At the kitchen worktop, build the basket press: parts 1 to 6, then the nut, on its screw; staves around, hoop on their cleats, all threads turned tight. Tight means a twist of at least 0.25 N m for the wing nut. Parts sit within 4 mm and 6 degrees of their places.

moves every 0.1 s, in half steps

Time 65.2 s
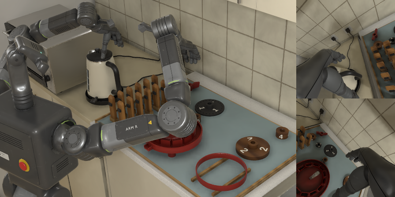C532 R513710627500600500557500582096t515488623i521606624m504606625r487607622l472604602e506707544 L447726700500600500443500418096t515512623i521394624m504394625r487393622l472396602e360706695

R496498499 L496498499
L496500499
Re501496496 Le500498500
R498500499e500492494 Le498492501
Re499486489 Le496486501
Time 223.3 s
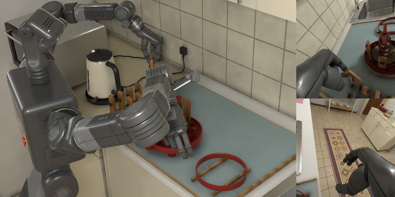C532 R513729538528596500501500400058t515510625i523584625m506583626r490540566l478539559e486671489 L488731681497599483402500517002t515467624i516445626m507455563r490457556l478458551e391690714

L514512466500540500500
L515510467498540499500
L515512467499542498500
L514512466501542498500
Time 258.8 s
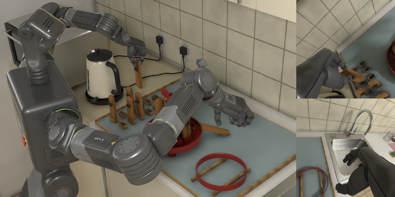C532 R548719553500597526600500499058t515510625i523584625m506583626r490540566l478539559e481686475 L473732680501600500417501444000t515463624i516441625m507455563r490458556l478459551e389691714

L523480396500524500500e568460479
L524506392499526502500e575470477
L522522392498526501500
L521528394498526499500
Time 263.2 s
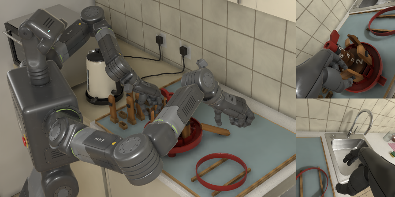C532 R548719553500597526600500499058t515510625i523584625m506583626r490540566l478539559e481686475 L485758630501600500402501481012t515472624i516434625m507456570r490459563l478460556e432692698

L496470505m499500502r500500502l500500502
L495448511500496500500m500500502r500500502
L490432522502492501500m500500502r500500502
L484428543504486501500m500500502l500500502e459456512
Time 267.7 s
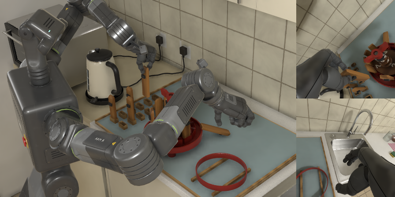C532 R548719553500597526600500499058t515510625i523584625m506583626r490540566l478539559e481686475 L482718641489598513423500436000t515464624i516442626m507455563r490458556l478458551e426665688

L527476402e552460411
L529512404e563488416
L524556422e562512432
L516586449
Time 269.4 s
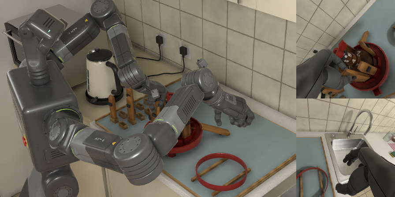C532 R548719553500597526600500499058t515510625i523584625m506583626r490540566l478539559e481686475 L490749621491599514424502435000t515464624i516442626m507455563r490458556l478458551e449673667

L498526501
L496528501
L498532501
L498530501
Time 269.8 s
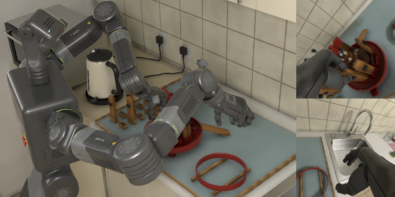C532 R548719553500597526600500499058t515510625i523584625m506583626r490540566l478539559e481686475 L490755621491599514424502435000t515464624i516442626m507455563r490458556l478458551e451676667

L498520501
hold
hold
L496500501t502489497i502511496r500499500
Lt501496499i501504499
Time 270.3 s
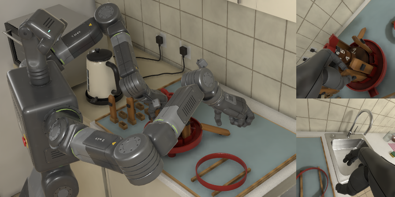C532 R548719553500597526600500499058t515510625i523584625m506583626r490540566l478539559e481686475 L490758621491599514424502435001t515464624i516442626m507455563r490457556l478458551e452678667

Lt500501500i500499500r500501500
Lt500501500r500501500
Lt500502500i499498500
Lt500502500i499498500
Lt500505500i499494500m500500502r500500501l500501501
Lt500506500i499494500r500502503
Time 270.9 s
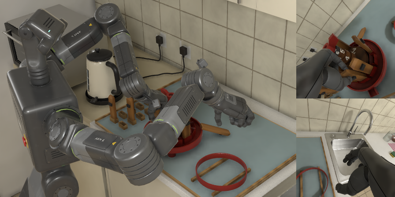C532 R548719553500597526600500499058t515510625i523584625m506583626r490540566l478539559e481686475 L490758621491599514424502435007t515468624i515438626m507455564r490458556l478459551e452678667

Lm500501504r500501506l501502505
Li500498500m500502508r500501504l501501504
Lr500500503l501502504
Lm500500505r500500502l500500504
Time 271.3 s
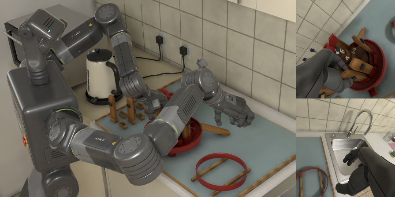C532 R548719553500597526600500499058t515510625i523584625m506583626r490540566l478539559e481686475 L490758621491599514424502435012t515473624i515434626m507457572r490460562l479461556e452678667

L498494501r500500502
L497476503m500500502r500500502l500499503
L495454509502500501500r500500502
L485438531503500503500r500500502l501500501e467460520
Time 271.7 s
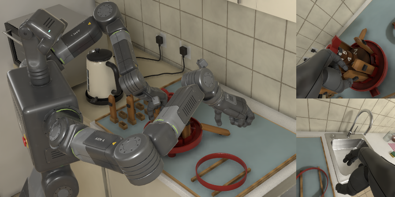C532 R548719553500597526600500499058t515510625i523584625m506583626r490540566l478539559e481686475 L490754622491599514424502435012t515473624i515434626m507457574r490460564l478461559e450676667

L474432555507500506500
L465436580508500508500r500500501
L460450593510500509500
L457484602511500511500
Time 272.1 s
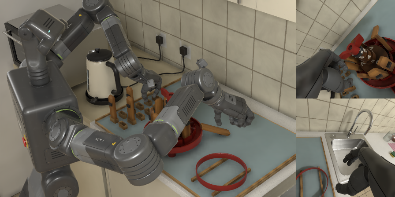C532 R548719553500597526600500499058t515510625i523584625m506583626r490540566l478539559e481686475 L484742635486597519424502435012t515473624i515434626m507457574r490460566l479461560e439669678

L456514606513500512500e450502561
L456534606513500514500e452512559
L456536604513502512500e451516557
L454538606513502512500e447520558
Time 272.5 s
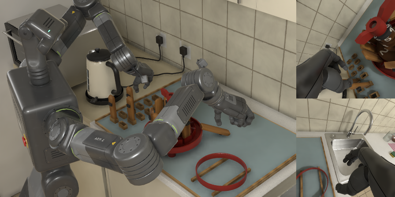C532 R548719553500597526600500499058t515510625i523584625m506583626r490540566l478539559e481686475 L475746656478594527424501436012t515473624i515434626m507457574r490460566l479461560e429671690

L453538607513502512500
L454536606513500512500
L455538602513500512500
L462548583510500509500
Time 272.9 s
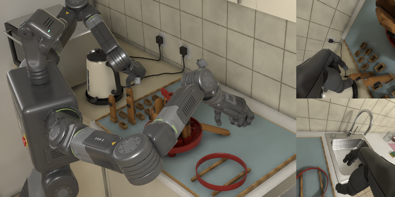C532 R548719553500597526600500499058t515510625i523584625m506583626r490540566l478539559e481686475 L466754678470589535423500436012t515473624i515434626m507457574r490460566l479461560e417676701

L473556559507500506500
L485556531505500504500
L495546511e511542511
L500528500e510534509
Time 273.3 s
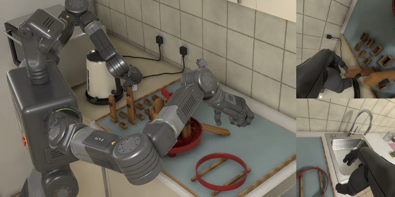C532 R548719553500597526600500499058t515510625i523584625m506583626r490540566l478539559e481686475 L462765686467586538423499436012t515473624i515434626m507457574r490460566l479461560e415684706

hold
hold
hold
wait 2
Lt500495500i500506500
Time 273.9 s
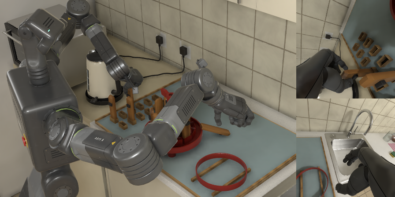C532 R548719553500597526600500499058t515510625i523584625m506583626r490540566l478539559e481686475 L462766685468586538423500436012t515473624i515434626m507457574r490460566l479461560e416686706

hold
Lt501495500i501507500
Lt500495500i501507500
Lt500496500i501507500
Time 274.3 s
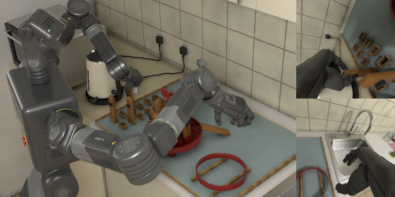C532 R548719553500597526600500499058t515510625i523584625m506583626r490540566l478539559e481686475 L462766685468586538423500436003t515467625i516441626m507457574r490460566l479461560e416686706

Lt500498500
Lt501495498i501507497m499500499l500500499
Lt501489496i502511495m500500497r500500497l500500497
Lt502484494i503514494
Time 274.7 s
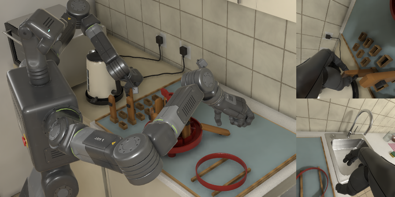C532 R548719553500597526600500499058t515510625i523584625m506583626r490540566l478539559e481686475 L462766685468586538423500436001t515467624i516444626m506457573r490460565l479461559e416686706

Lm500500497r500500497l501500497
L498488499m500500497r500500497l501499498
L498466499t501486496m500500497l501499498
L498444499m500500497r500500497l500500498
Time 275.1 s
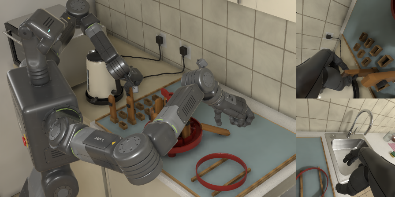C532 R548719553500597526600500499058t515510625i523584625m506583626r490540566l478539559e481686475 L462764685467586539423499436000t516466624i518444626m506457569r490460561l479460555e415685706

L499432498501502498500
L504422487500510500500m500500497r500499497l500500498e475458493
L511406470500520500500e477448485
L519404453500530500500m500500497r500499498l500499498e484448481
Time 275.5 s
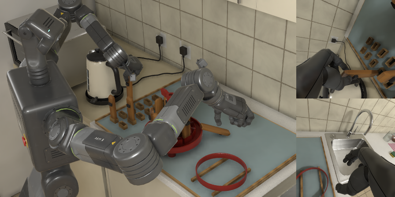C532 R548719553500597526600500499058t515510625i523584625m506583626r490540566l478539559e481686475 L464749683471587540419500441000t515465624i518444626m506457566r490459558l479460553e410677705

L524414442500536500500e493456479
L525436439500540500500e502464480
L528452437500542500500t503486495m500499499r500499499l500499499
L528472437500542500500
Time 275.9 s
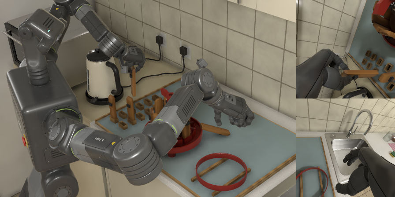C532 R548719553500597526600500499058t515510625i523584625m506583626r490540566l478539559e481686475 L470735671482586547406500465000t515465624i518444626m506456564r490459557l478459552e410669701

L527490439499540502500
L525504439498540499500m500499499r499499499
L525512439498540499500
L525516439498542499500e527502487
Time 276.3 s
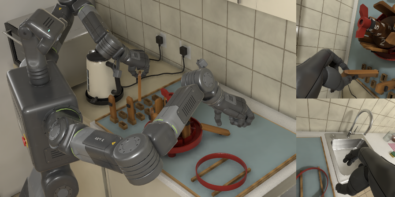C532 R548719553500597526600500499058t515510625i523584625m506583626r490540566l478539559e481686475 L476734658496586550400500492001t515465624i518444626m506455563r490458556l478458551e415669698

L527518439500542500500
L525520439500542500500
L525526440498540499500
L523536448498536499500
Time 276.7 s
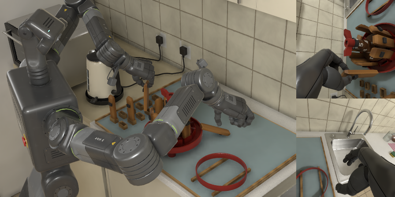C532 R548719553500597526600500499058t515510625i523584625m506583626r490540566l478539559e481686475 L482739646510586550402499521001t515465624i518444626m506455563r490458556l478458551e422670695

L517544461498528499500
L511540476498518499500t504486495r500499500
L503522490499508498500
hold
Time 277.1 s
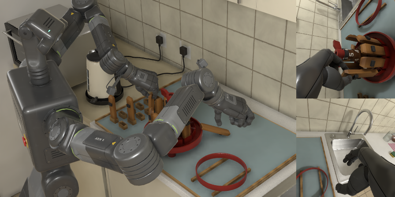C532 R548719553500597526600500499058t515510625i523584625m506583626r490540566l478539559e481686475 L486746640517587547406499534001t517465624i518444626m506455563r490457556l478458551e427675695

hold
L496496501500500500500
hold
hold
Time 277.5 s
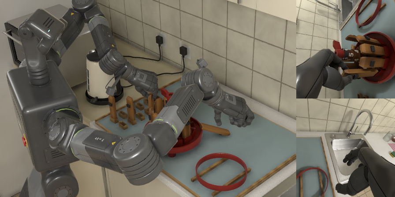C532 R548719553500597526600500499058t515510625i523584625m506583626r490540566l478539559e481686475 L485746640517586547406500535001t517465624i518444626m506455563r490457556l478458551e427675695

L501504502501502496500e500498500
L502512501502506492500
L500520500
L498526501
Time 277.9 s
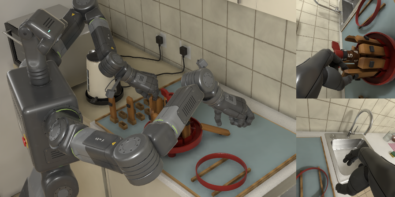C532 R548719553500597526600500499058t515510625i523584625m506583626r490540566l478539559e481686475 L486748640521585548407502537001t517465624i518444626m506455563r490457556l478458551e428676695

L498528501
L498530501
L498532501
L498532501
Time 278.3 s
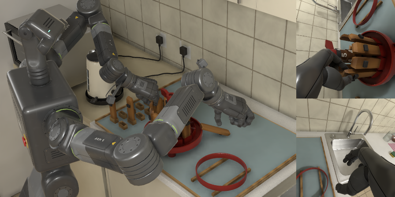C532 R548719553500597526600500499058t515510625i523584625m506583626r490540566l478539559e481686475 L486755640521585548407502537001t517465624i518444626m506455563r490457556l478458551e431681695

L498520501
hold
hold
hold
Lt501493498i500508497
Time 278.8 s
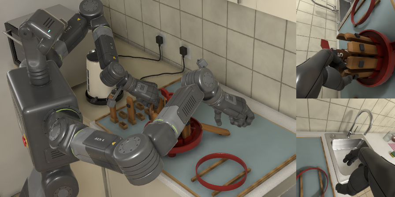C532 R548719553500597526600500499058t515510625i523584625m506583626r490540566l478539559e481686475 L486758640521585548407503537001t517465624i518444626m506455563r490457556l478458551e432683695

Lt499500500i500501500
Lt500501500i500499500
Lt500501500i500498500
Lt500502500i500498500
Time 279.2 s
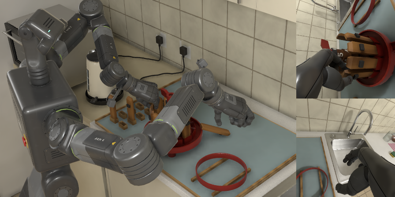C532 R548719553500597526600500499058t515510625i523584625m506583626r490540566l478539559e481686475 L486757640521585548407503537004t517467624i517441626m506455563r490457556l478458551e432683695

Lt500502500i500498500
Lt500506500i499492500m500501504r500502503l501502502
Lt499505500i498493499m500502507r500503504l501502503
Lt499503500m500502507r500502507l500502506
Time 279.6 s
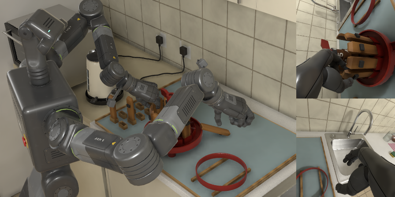C532 R548719553500597526600500499058t515510625i523584625m506583626r490540566l478539559e481686475 L486757640521585548407503537012t516473624i516435625m506457568r490459559l479460554e432683695

Lm500500506
L498486501498502499500t499500500m500500505r500500504
L495466503498504499500m500500502r500500502l501500502e478474504
L492450508498512501500m500500502r500500502
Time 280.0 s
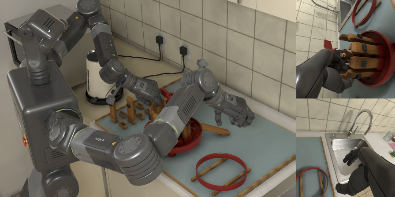C532 R548719553500597526600500499058t515510625i523584625m506583626r490540566l478539559e481686475 L486754640522586547408503539013t515473624i516433625m507457573r490460564l478461558e430681696

L486446515498524501500r500500502l501500502
L482458520495534503500
L480474521493538502500
L479488523495540505500
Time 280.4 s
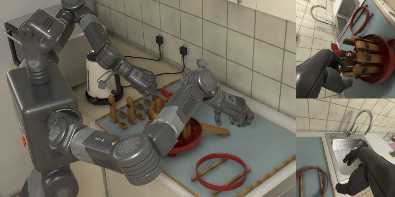C532 R548719553500597526600500499058t515510625i523584625m506583626r490540566l478539559e481686475 L483747643530588538419503559013t515473624i516433625m507457574r490460566l479461560e414679704

L481494522494540507500
L483496522496542507500e429502524
L481498522495542505500e434504519
L481500522496542505500e444520522
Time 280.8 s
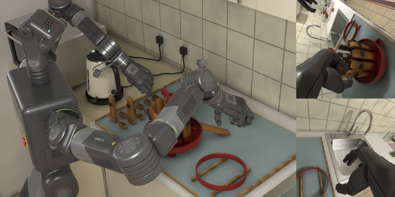C532 R548719553500597526600500499058t515510625i523584625m506583626r490540566l478539559e481686475 L480746647536590525439502579013t515473624i516433625m507457574r490460566l479461560e400680709

L481502522496540507500e454532523
L483504524498540508500
L485504525496542505500
L483506522498542506500
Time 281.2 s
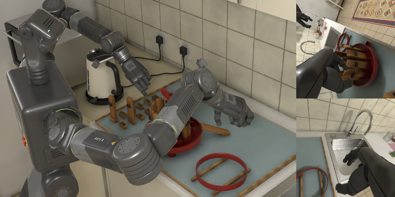C532 R548719553500597526600500499058t515510625i523584625m506583626r490540566l478539559e481686475 L477747651537592513463502593013t515473624i516433625m507457574r490460566l479461560e392687713

L482506520498542508500
L483504518500542508500
L484504520500542508500
L484506520500542506500
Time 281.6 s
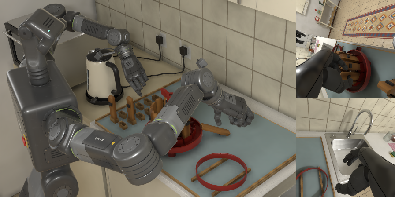C532 R548719553500597526600500499058t515510625i523584625m506583626r490540566l478539559e481686475 L474749654534594502490501600013t515473624i516433625m507457574r490460566l479461560e391693715

L484506520500542506500
L484506520500540506500e517504499
L484506520502540509500
L484506520502542509500
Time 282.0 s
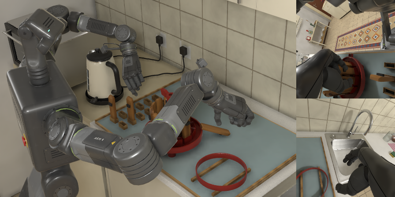C532 R548719553500597526600500499058t515510625i523584625m506583626r490540566l478539559e481686475 L470750658529596494518501598013t515473624i516433625m507457574r490460566l479461560e394695715

L484506519502542507500
L486504519505540505500
L484504520504540507500
L484504520504540507500
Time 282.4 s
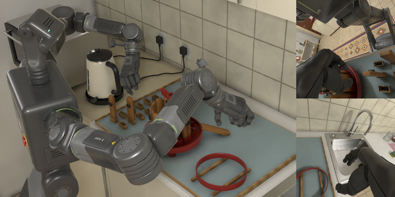C532 R548719553500597526600500499058t515510625i523584625m506583626r490540566l478539559e481686475 L467751662522597488545501589013t515473624i516433625m507457574r490460566l479461560e399696714

L484506519505540505500e529494492
L484508519507540506500e532492490
L484512519507540506500e527492491
L485526517505538505500
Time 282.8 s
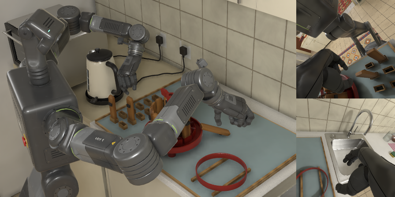C532 R548719553500597526600500499058t515510625i523584625m506583626r490540566l478539559e481686475 L464754665515598486568500573013t515473624i516433625m507457574r490460566l479461560e405696713

L486548515505532504500
L491558510503520503500
L494556507502510501500
L498538501
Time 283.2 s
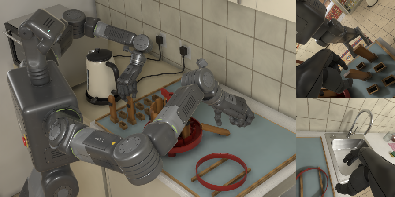C532 R548719553500597526600500499058t515510625i523584625m506583626r490540566l478539559e481686475 L463765667511598486577500564013t515473624i516433625m507457574r490460566l479461560e409700712

L496518501
hold
hold
L498498499
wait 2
L498498499
L499498498
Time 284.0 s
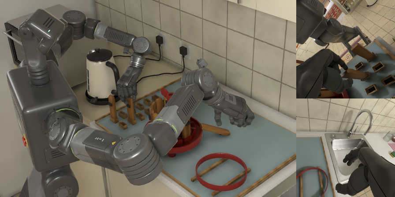C532 R548719553500597526600500499058t515510625i523584625m506583626r490540566l478539559e481686475 L463766667512598487577500564013t515473624i516433625m507457574r490460566l479461560e409701712

hold
hold
hold
Lt500498500i500502500
Lt500495500i500504500
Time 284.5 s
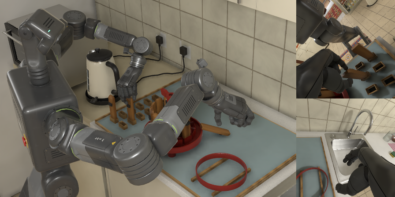C532 R548719553500597526600500499058t515510625i523584625m506583626r490540566l478539559e481686475 L463766667512598487577500564011t515472624i516434625m507457574r490460566l479461560e409701712

hold
Lt500496500i500504500
Lt500496500i500504500
Lt500496500i500504500
